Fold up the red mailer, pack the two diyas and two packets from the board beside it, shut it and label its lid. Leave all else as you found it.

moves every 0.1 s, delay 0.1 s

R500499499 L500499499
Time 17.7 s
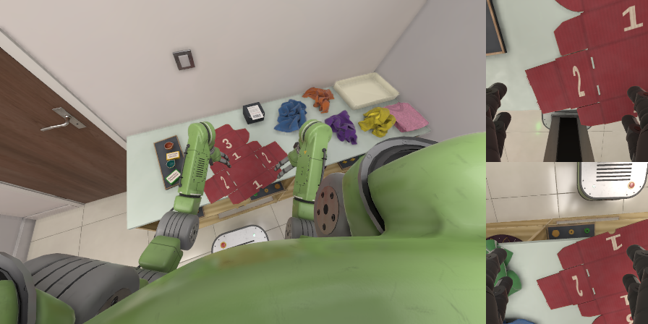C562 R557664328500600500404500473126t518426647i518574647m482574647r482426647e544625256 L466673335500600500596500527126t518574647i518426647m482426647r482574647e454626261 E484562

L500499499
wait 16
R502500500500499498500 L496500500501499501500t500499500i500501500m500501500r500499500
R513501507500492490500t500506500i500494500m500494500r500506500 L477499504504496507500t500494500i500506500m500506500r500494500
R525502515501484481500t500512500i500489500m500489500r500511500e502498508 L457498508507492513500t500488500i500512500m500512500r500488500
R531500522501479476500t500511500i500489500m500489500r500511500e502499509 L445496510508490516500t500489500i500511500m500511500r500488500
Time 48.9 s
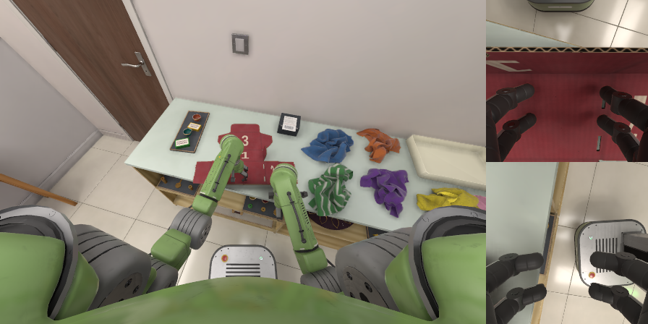C557 R544676305516599494496495400044t518470631i518530630m482530630r482470631e553628236 L490684346500600500400500503070t518543645i518457646m482457645r482543645e463627274 E500557

R500499499 L500512496
Lr500499501
Lr500498501
hold
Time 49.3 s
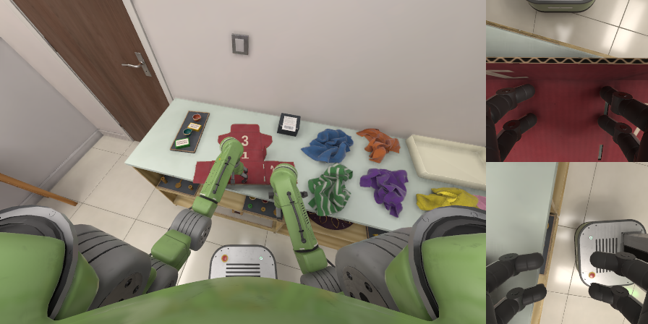C557 R544676306516599494496495400044t518470631i518530630m482530630r482470631e552628236 L490686346501600501400501503069t518543645i518457645m482457645r482544645e462628274 E500557

hold
Lr500497501
R500501501
R500501502
Li500499501
Lt501500500
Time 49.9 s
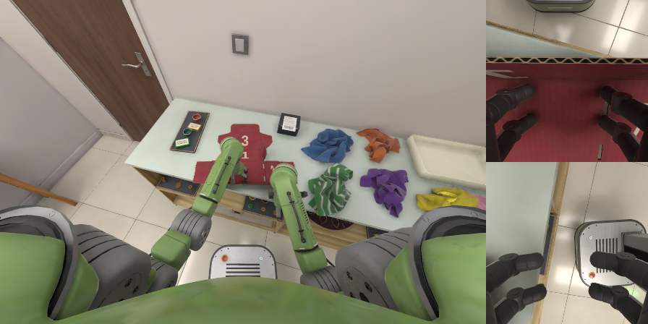C557 R544677306516599494496495400044t518470631i518530630m482530630r482470631e552629236 L490686346501600501400501503069t518543645i518457645m482457645r482544645e462628274 E500557

Lr500496501
hold
R500503508501499501500 Lr500496502
R502508520504498501500
R503510531505498503500 Lm500499501r500496502
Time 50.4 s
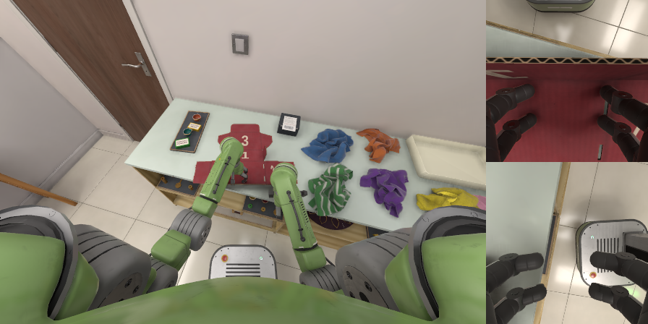C557 R544678308515599495497496400044t518470631i518530630m482530630r482470631e552629237 L490686346500600501400500503070t519543645i518457645m482457645r482544645e462628274 E500557

R502508535503499505500 Lt499500500r500496501
R501504537502500506500 Li500499501
R500501537501500507500
R496500535501500509500 Li500499502r500495501
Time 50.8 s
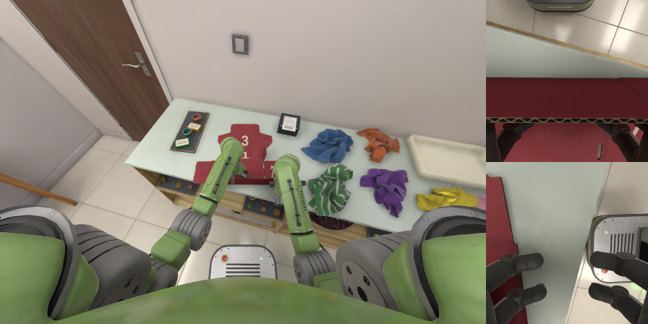C557 R545680323508600500498500400044t518470631i518530630m482530630r482470630e550632247 L490686346500600501400500503070t518543645i518457645m482457646r482544645e462628274 E500557

R488499531501500512500
R479500522500500513500t500506500i500495500m500495500r500505500
R470500512500500512500 Lm500499500
R468500503500500508500i500495500m500495500r500505500 Li500499501
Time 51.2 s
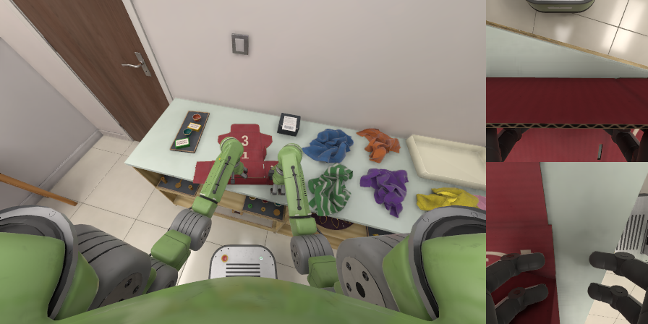C557 R538680334492600500498500400039t518473631i518528630m482528630r482473630e549632258 L490686346500600501400500503070t518543645i518457646m482457646r482544646e462628274 E500557

R471501499t500502500i500495500m500495500r500505500
R475501497500500502500i500495500m500495500r500500501 Lr500494500
R480501496t500502500i500495500m500495500r500499500 L499510497
R484500496t500503500i500495500m500495500r500498500 Lm500500499
